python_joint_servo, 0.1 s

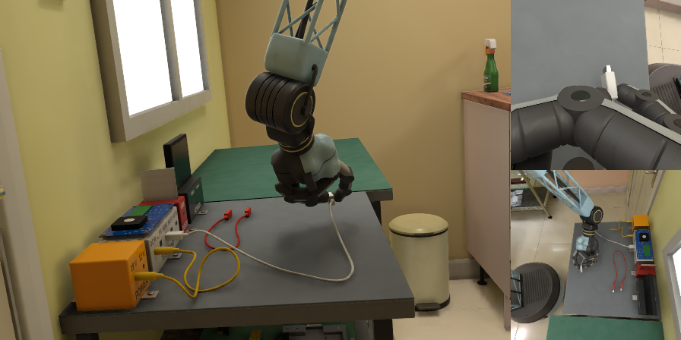R joints 1 68 -1 87 141 -59 45, 660 -175 856, -40 -55 -74, -91 34 24, 3, tips 0 3 162, 30 -52 58, 0 30 178, -30 -53 56. Torso joints 678. Camera 1006 782 1126, -22 -96 -20, -97 24 -10
arm.servo_j([0.017, 1.195, -0.023, 1.519, 2.453, -1.023, 0.785])
arm.gripper.move(0.003)
arm.move_thumb(0.000, 0.003, 0.162)
arm.move_index(0.030, -0.052, 0.058)
arm.move_middle(0.000, 0.030, 0.178)
arm.move_ring(-0.030, -0.053, 0.056)
torso.move(0.678)

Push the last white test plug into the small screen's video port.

arm.servo_j([0.011, 1.190, -0.033, 1.515, 2.466, -1.028, 0.771])
arm.gripper.move(0.000)
arm.move_thumb(0.000, 0.011, 0.156)
arm.move_index(0.030, -0.049, 0.054)
arm.move_middle(0.000, 0.012, 0.173)
arm.move_ring(-0.030, -0.050, 0.052)
